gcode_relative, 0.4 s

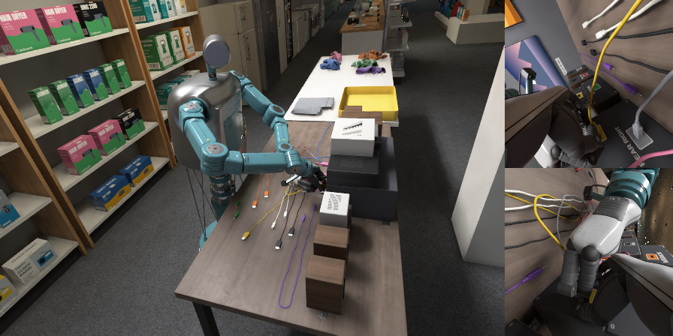R 613 -235 106, 62 -1 -78, -5 100 -6, 9, tips 20 30 107, 18 63 109, 7 45 62. L 588 -238 108, 94 -6 -34, 7 100 0, 6, tips 18 -31 107, 18 -62 108, 7 -43 74. Base. Camera 740 -1224 830, -34 78 -52, 94 33 -12

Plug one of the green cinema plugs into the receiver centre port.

T1 G91 G1 X-13.2 Y0.9 Z16.8 A0.0 B0.0 C0.0 S18.5
T1 M100 (thumb) -2.6 -4.9 -0.7
T1 M100 (index) -0.6 5.9 -0.9
T1 M100 (middle) 0.0 -1.1 7.3
T2 G91 G1 X-13.4 Y-0.1 Z16.5 A0.0 B0.0 C0.0 S8.8
T2 M100 (thumb) -0.3 -0.5 -1.1
T2 M100 (index) -0.2 0.9 -0.1
